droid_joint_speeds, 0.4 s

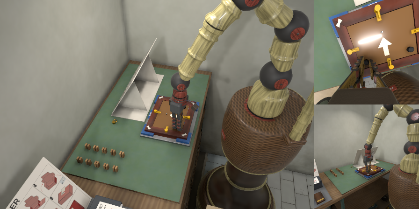R joints 1 2 43 110 0 25 34, 437 -9 65, 0 0 -100, -58 -81 0, 15. Torso joints 297. Base. Camera 576 845 1035, -3 -72 -69, -100 7 -3

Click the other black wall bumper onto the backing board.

[0.00, -0.03, -0.02, 0.02, 0.00, 0.03, 0.00, 0.81, 0.001, 0.000, 0.000, 0.000]
